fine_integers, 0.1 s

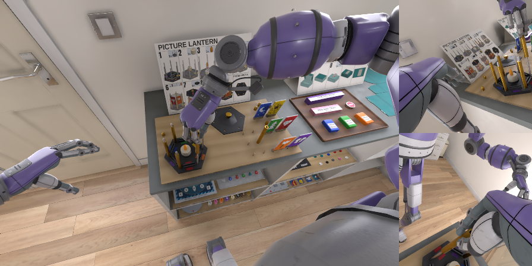R 336 -110 1023, 0 6 -100, -39 92 5, 3, tips 15 36 124, 24 53 125, 6 55 125, -11 44 56. L 366 207 993, 12 -45 -88, -67 62 -40, 96, tips 15 12 123, 21 -106 124, 4 -106 125, -13 -107 122. Base. Head -21 55. Camera 99 -25 1400, 54 -20 -82, -35 -94 0
33604,-10965,102325,-6297,30676,865,279,1476,3628,12371,2394,5296,12485,590,5520,12505,-1051,4355,5577,36594,20676,99335,11275,-27658,7337,9600,1505,1201,12308,2111,-10568,12423,398,-10622,12529,-1254,-10689,12155,0,0,0,-3593,9562

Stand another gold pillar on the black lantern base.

33662,-10969,98404,-6275,30574,903,0,1572,4675,12005,2254,4818,12293,549,4876,12204,-1050,4362,5580,36601,20675,99339,11273,-27657,7340,9600,1502,1199,12308,2111,-10566,12424,398,-10620,12530,-1256,-10691,12154,6,3,4,-3591,9560
